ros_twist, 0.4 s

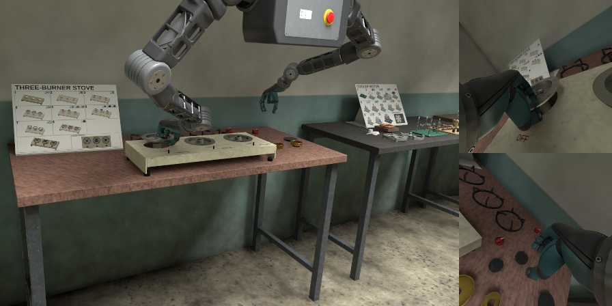R 479 -402 175, 0 0 -100, 99 17 0, 45, tips 15 17 124, 24 76 126, 6 77 126, -10 40 66. L 413 219 95, 46 12 -88, -81 -34 -47, 0, tips 18 -34 107, 20 -47 106, 7 -45 63, -10 -43 56. Base. Camera -907 965 490, 74 -61 -27, -62 -78 6

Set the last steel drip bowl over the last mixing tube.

right_twist: {linear: {x: 0.000, y: 0.000, z: 0.000}, angular: {x: 0.00, y: 0.00, z: 0.00}}
right_gripper: {position: 0.045}
right_thumb: {thumb_x: 0.000, thumb_y: 0.000, thumb_z: 0.000}
right_index: {index_x: 0.000, index_y: 0.000, index_z: 0.000}
right_middle: {middle_x: 0.000, middle_y: 0.000, middle_z: 0.000}
right_ring: {ring_x: 0.000, ring_y: 0.000, ring_z: 0.000}
left_twist: {linear: {x: 0.005, y: 0.016, z: -0.035}, angular: {x: -0.09, y: 0.20, z: 0.00}}
left_gripper: {position: 0.000}
left_thumb: {thumb_x: 0.000, thumb_y: 0.000, thumb_z: 0.000}
left_index: {index_x: 0.000, index_y: 0.000, index_z: 0.000}
left_middle: {middle_x: 0.000, middle_y: 0.000, middle_z: 0.000}
left_ring: {ring_x: 0.000, ring_y: 0.000, ring_z: 0.000}
cmd_vel: {linear: {x: 0.000, y: 0.000}, angular: {z: 0.000}}
